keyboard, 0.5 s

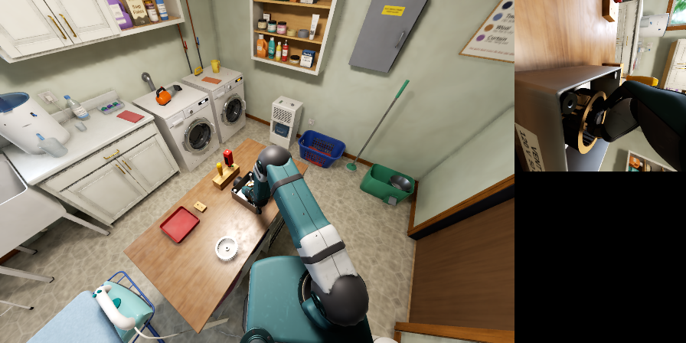R -29 881 573, 31 71 64, -93 9 35, 12, tips 16 28 124, 15 65 125, 7 45 63. Base. Camera 955, 0 78 63, 100 0 0

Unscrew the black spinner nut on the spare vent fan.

> d1 r1 w3 k19 e19 j12 z5 thumb -1 -19 4 index -2 19 4
